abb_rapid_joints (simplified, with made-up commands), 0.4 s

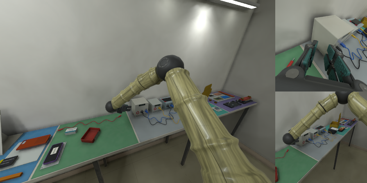R joints 124 5 38 95 72 75 131, 889 -74 138, 63 -56 -53, -66 -75 0, 30. Torso joints 556. Camera 141 -19 637, 90 -18 -40, -20 -98 0
MoveAbsJ [123.7,4.7,38.2,95.1,71.9,74.9,130.6], v10, fine, tool0;
g_MoveTo 29.9;
Set_torso [555.7];

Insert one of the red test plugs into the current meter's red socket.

MoveAbsJ [114.5,-5.2,37.8,81.4,73.2,80.2,133.2], v300, fine, tool0;
